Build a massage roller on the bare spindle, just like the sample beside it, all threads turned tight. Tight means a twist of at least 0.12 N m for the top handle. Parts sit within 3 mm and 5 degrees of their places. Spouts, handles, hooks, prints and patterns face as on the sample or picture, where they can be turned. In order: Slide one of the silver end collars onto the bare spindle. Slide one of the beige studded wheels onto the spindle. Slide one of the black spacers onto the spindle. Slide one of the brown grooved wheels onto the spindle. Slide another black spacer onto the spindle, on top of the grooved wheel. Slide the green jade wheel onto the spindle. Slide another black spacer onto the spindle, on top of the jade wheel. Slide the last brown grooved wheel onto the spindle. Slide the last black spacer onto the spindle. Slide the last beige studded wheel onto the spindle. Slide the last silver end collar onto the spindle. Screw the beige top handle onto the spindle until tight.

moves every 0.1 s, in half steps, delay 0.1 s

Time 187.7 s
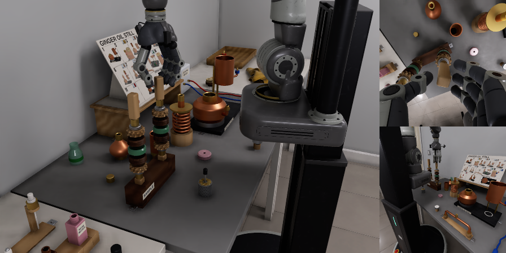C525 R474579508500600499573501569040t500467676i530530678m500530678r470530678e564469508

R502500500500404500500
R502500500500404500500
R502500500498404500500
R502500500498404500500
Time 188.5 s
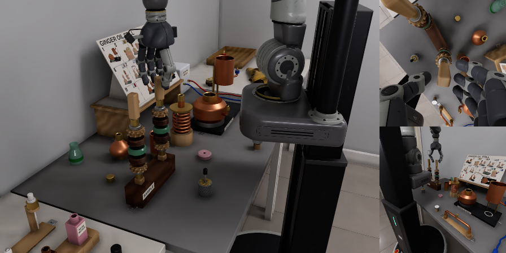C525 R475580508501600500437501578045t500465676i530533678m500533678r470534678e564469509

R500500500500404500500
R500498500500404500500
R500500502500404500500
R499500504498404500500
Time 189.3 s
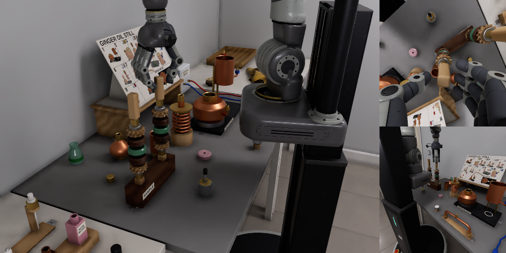C525 R474580508501600500413501451045t500465676i530533678m500533678r470534678e564469509

R498500502500404500500t500502500i500497500m500498500r500497500
R498500502500404500500t500504499i500499500
R498500500500404500500t500503500i500498500m500496500r500497500
R498500500500404500500t500503500m500498500
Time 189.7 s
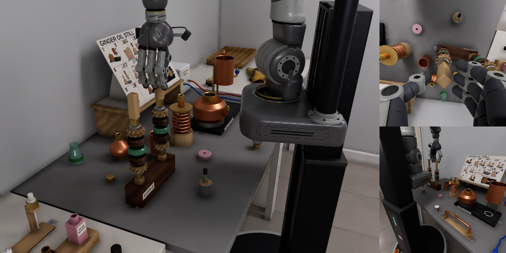C525 R474580509500600501470501405044t500465676i530532678m500532678r470532678e563469509

R498500500500408500500t500500501m500498500r500498500
R500500500500438500500t500503500i500499500m500498500r500497500
R500500500500476500500t500510497i500495499m500494498r500494498
Rt500501500i500501500m500499500r500499500
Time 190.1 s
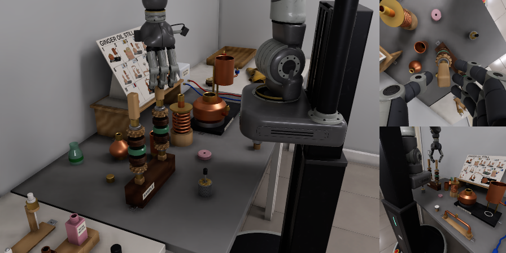C525 R474580509500600501541501409038t500468676i530531678m500529678r470529678e563469509

Rt500505499i500497500m500497500r500497500
Rt500498502i500500501m500500501r500500501
Rt500507501i500491500m500491500r500491500
Rt500509501i500489500m500490500r500490500
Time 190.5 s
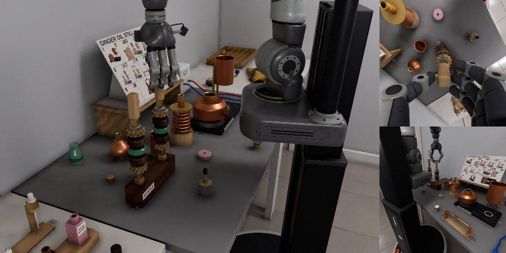C525 R474580509500600501543501410030t500473675i530528678m500526678r470526678e563469509

Rt500505500i500489500m500499500r500495500
Rt500499500i500496500r500496500
R500500500t500505499m500495499
Rt500513495i500497498m500489497r500494498
Rt500522491i500492497m500486496r500491496
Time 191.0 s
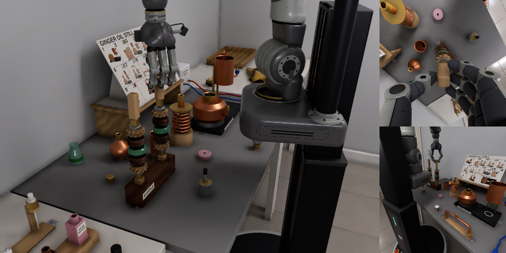C525 R474580509500600501543501410023t500477676i530518678m500523678r470517678e563469509

Ri500492497m500485495r500492496
R500498500500502500500t500518492m500484495r500495498
R502498500500534500500t500514494i500498500m500482495r500498500
R502498502500574500500t500512495i500501501m500485496r500500501
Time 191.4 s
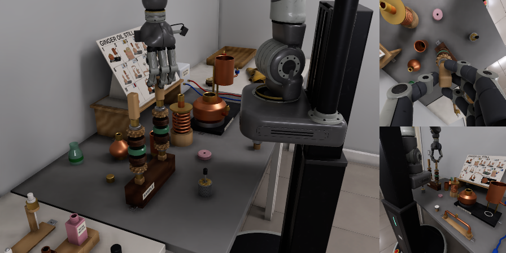C525 R474580508500600500542500409019t500482675i530510675m500525679r470509674e563469509

R502498502502592500500t500511496r500502501
R502500500502596500500t500510496i500502500m500486496
R502500500502596500500t500509497r500502501
R502500500500596500500t500508497i500502501r500502501
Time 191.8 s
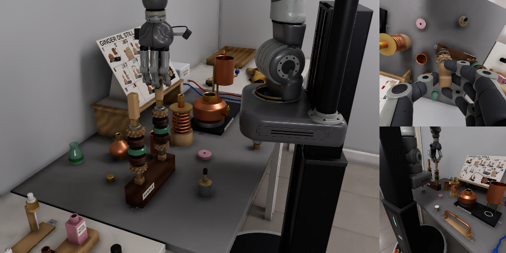C525 R474580509500600501488501401020t500482675i530511676m500525679r470509675e564469509

R502500500500596500500m500485496
R502500498502596500500
R500500498502596500500t500508497i500501500m500486496
R500500498500596500500t500508497r500501500
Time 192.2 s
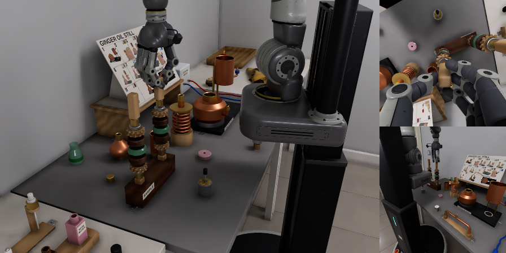C525 R474580509500600501418501442020t500481676i530513676m500524679r470511676e564469509

R500500500500596500500
R500500500500596498500
R500500498500596498500
R500500498500596500500
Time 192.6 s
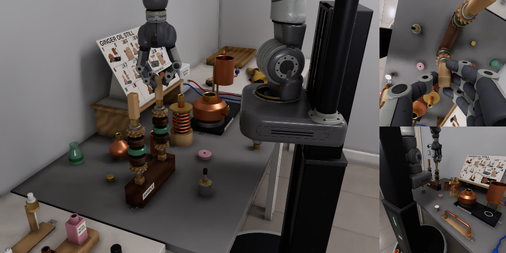C525 R475580508501600501401501513020t500481676i530514676m500524679r470512676e563469509

R500500498500596500500
R500500498500596500500
R498500498500596500500
R500500500500596500500
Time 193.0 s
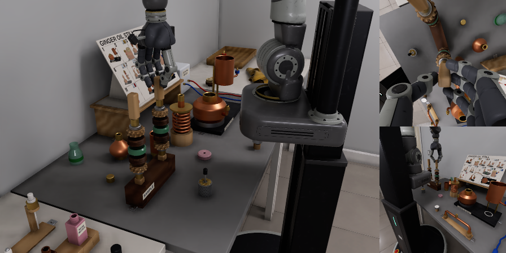C525 R475580508501600500429501570020t500481676i530514676m500524679r470512676e563469508

R500500500500596500500
R498500500500598500500
R498500500500598500500
R498500500500596500500
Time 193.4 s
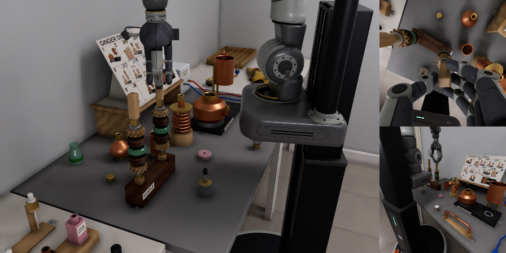C525 R474580508500600499496501600020t500481676i530514676m500524679r470512676e563469508

R498500500500596500500
R498500502500596500500
R500500502500596500500
R500500500500570500500t500504499m500493499
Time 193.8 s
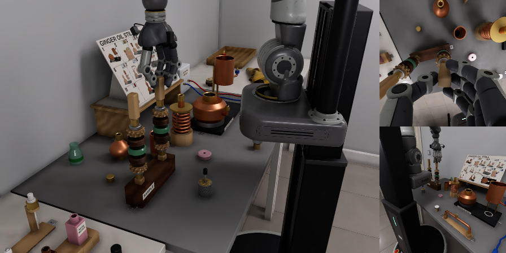C525 R474580508500600500572500569020t500481676i530514676m500524679r470512676e563469508

R500500500500530500500t500499500m500501500
Rt500498500i500502500m500502500r500502500
Rt500497500i500503500m500503500r500503500
Rt500496499i500505500m500503499r500505500
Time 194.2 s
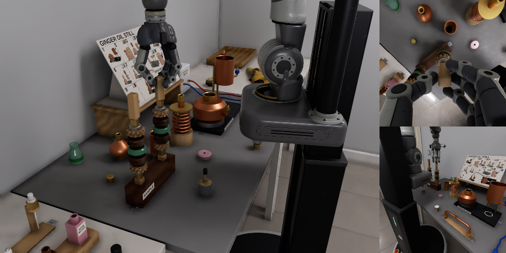C525 R474580508500600500590500543023t500479676i530514676m500526679r470512676e563469508

Rt500491500i500510501m500507499r500512501
Ri500510501m500504499r500512501
Ri500508501m500500499r500510501
Rm500498500r500505501
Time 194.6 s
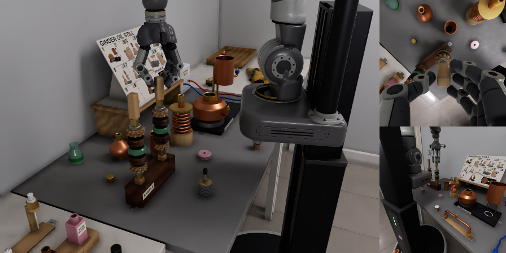C525 R474580508500600500590500543034t500474676i530522677m500531678r470521677e563469508

Ri500503501m500498500r500503501
Rt500499500
Rm500499500
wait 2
R500500500500458500500t500497500i500503500m500502500r500503500
R502500498500416500500m500503500
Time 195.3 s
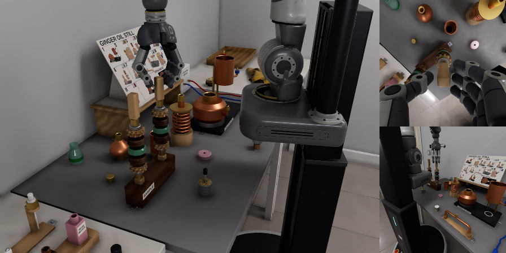C525 R474580508500600500590501543036t500469676i530528678m500529678r470528678e563469508

R502500498500404500500t500495500i500504500m500504500r500505500
R502500500498404500500t500497500i500503500m500503500
R502500502498404500500
R502500500500404500500
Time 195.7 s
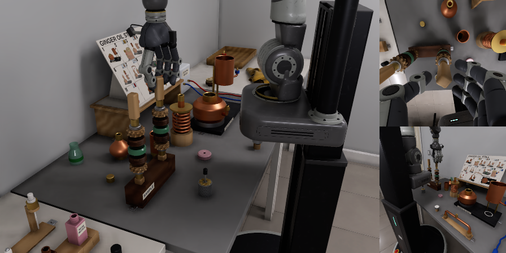C525 R474580508500600499542501591044t500465676i530532678m500532678r470533678e563469508

R502500500500404500500
R502500500500404500500
R502500502500404500500
R502500502500404500500
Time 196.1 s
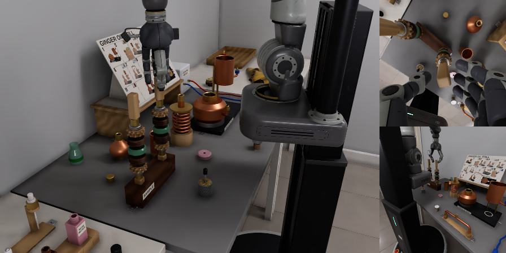C525 R474580508501600500469501595045t500465676i530533678m500533678r470534678e563469508

R502498500498404500500
R500498500498404500500
R500500502500404500500
R499502504500404500500
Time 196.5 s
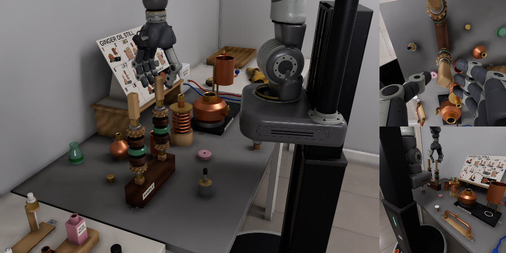C525 R475580508501600500412501548045t500465676i530533678m500533678r470534678e563469508

R500500502500404500500
R500500502500404500500
R500500502500406500500
R498500502500406500500
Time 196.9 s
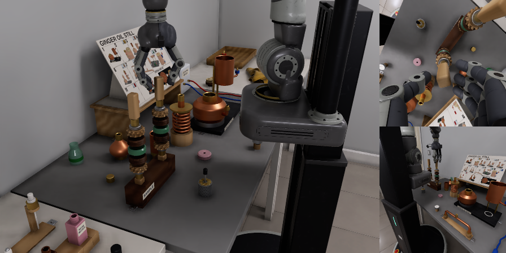C525 R475580508501600501403501476045t500465676i530533678m500533678r470534678e563469508

R498500502498404500500
R500500500498402500500
R498500500500404500500t500502500i500498500m500498500r500497500
R498500500500404500500t500504499r500498500
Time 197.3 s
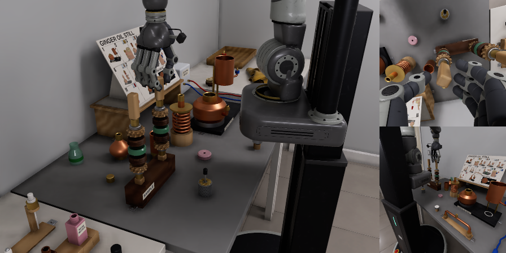C525 R474580509500600500445500416045t500465676i530533678m500533678r470534678e563469509

R498500500500404500500t500504500i500496500m500497500r500497500
R498500500500404500500t500503500i500498500m500499500r500499500
R500498500500408500500i500498500m500498500r500499500
R500500500500438500500t500504499i500498499m500498499r500498499
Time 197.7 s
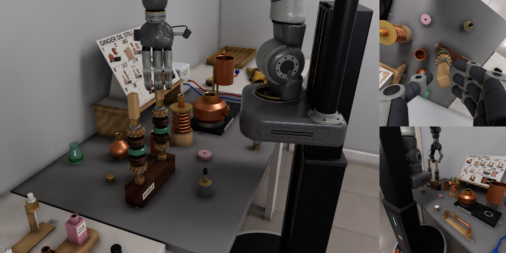C525 R474580509500600501508501400040t500468676i530530678m500531678r470531678e563469509

R500500500500476500500t500509498i500495499m500495499r500495499
Rt500501500i500499500m500499500r500500501
Rt500504499i500498500m500498500r500498500
Rt500503501i500496501m500496501r500496501
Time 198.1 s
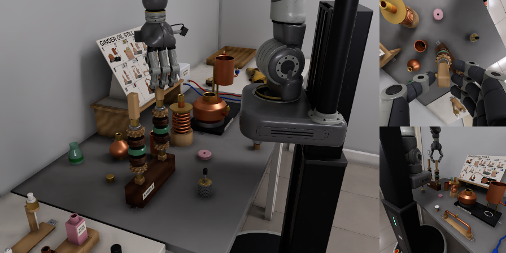C525 R474580508500600501544501410031t500473675i530527678m500528678r470529678e563469509

Rt500509501i500489500m500489500r500488500
Rt500503501i500490500m500490500r500489500
Rt500504500i500495500m500499500r500494500
Rt500504499i500499500m500497499
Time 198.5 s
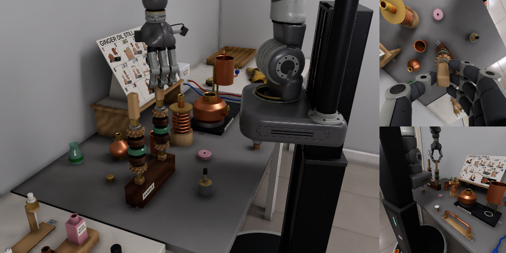C525 R474580508500600501544501410022t500477676i530518678m500522679r470518678e563469509

Rt500513495i500496498m500493497r500496498
Rt500520491i500492496m500487495r500492496
R500500500500502500500
R500500500500534502500t500516493i500495498m500484495r500495498
R500498500500574502500t500514494i500498500r500498500
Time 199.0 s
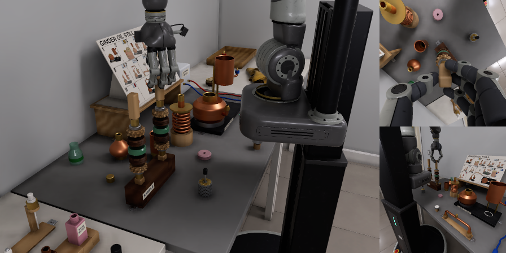C525 R474580508500600501543501410020t500482675i530512675m500525678r470513675e563469509

R502498500502592500500
R502500500502596498500t500513495
R502500500500596500500
R502498500500596500500t500512495
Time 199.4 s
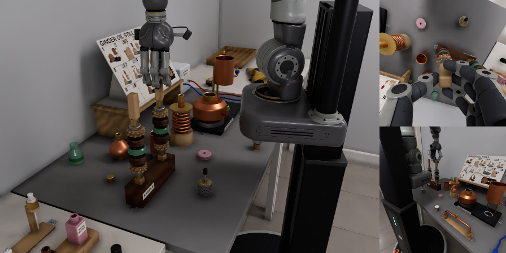C525 R474580508500600501480501402020t500482675i530509675m500525678r470510675e563469509

R502500500500596500500t500512496
R500500500502596500500t500511496i500501501r500501501
R502500500502596498500m500484496
R502500498500596498500t500510496
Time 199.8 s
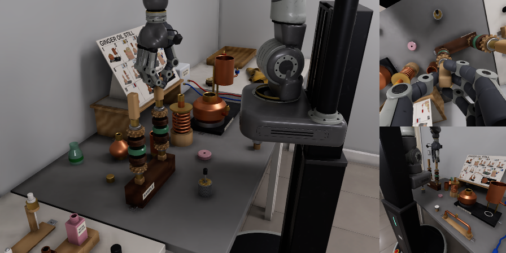C525 R474580509500600501419500442020t500482675i530510675m500525678r470510675e564469508

R500500498500596500500t500509497i500501500m500487497r500501500
R500500498500598500500t500508497i500502500m500488497r500502500
R500500498500598500500t500507497
R500500498500596500500m500486496
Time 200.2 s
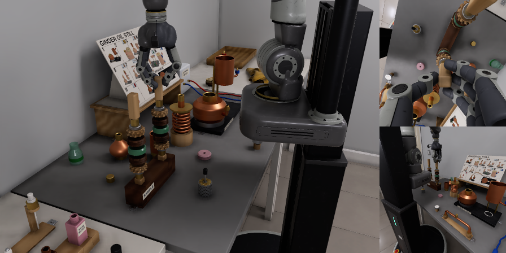C525 R475580508501600500401500513020t500482675i530511676m500525679r470512676e564469508

R500500498500596500500
R500500500500596498500t500509496m500486496
R498500500500596498500
R498500500500596500500t500511496i500499500m500486496r500499500
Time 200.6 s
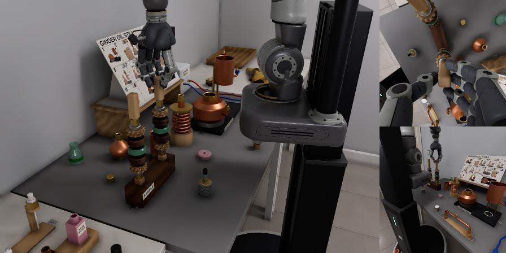C525 R475580508501600500436501577020t500481676i530512676m500524679r470513676e563469508

R500500500500596500500m500485496
R500500500500596500500
R498500500500596500500t500510496
R498500500500596500500
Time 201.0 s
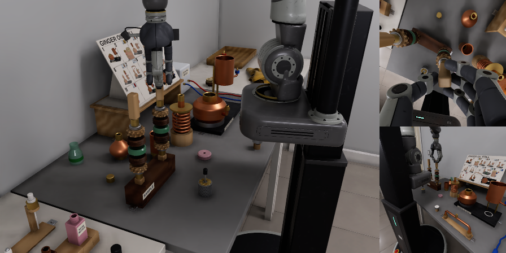C525 R474580508500600499505501600020t500481675i530511676m500524679r470512676e563469508

R498500500500596500500
R498500500500596500500t500509497m500486496
R498500500500596500500t500508497m500487496e501500506
R500500500500570500500t500504498m500494498
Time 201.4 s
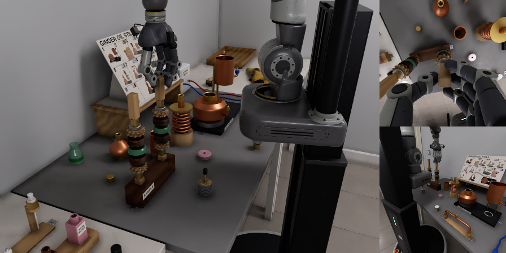C525 R474580508500600499565500576020t500481675i530511676m500524679r470512676e563469507

R500500500500532500500t500500499m500500501
Rt500499500i500502500m500502500r500502500
Rt500498500i500504500m500503500r500504500
Rt500496500i500505500m500504499r500505500
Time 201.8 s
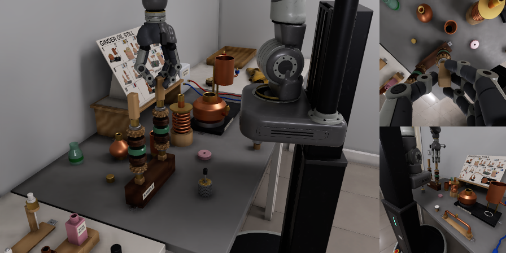C525 R474580508500600500590500543023t500480676i530512676m500526680r470512676e563469508

Rt500490500i500512501m500507499r500511501
Ri500512502m500504499r500512502
Ri500510502m500499500
Rm500497500r500506501
